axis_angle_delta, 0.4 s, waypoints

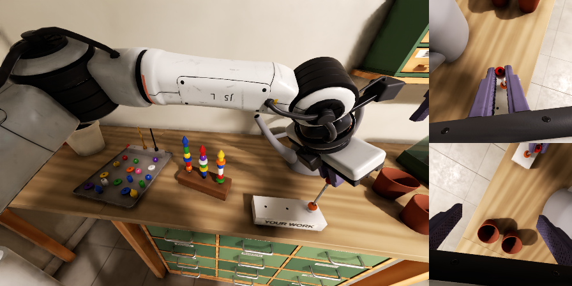R 392 -387 327, 0 0 -100, 94 34 0, 128. L 410 -236 189, 27 -55 -79, -90 -43 0, 16. Base. Head 6 35. Camera 158 9 442, 81 9 -57, 10 -99 0

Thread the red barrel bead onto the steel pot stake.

right position: 0.0 0.0 0.0
left position: 0.0 0.0 -4.9; rotation: 0.13 -0.23 -0.97 0.2; gripper: 0.0
base: 0.0 0.0 0.0
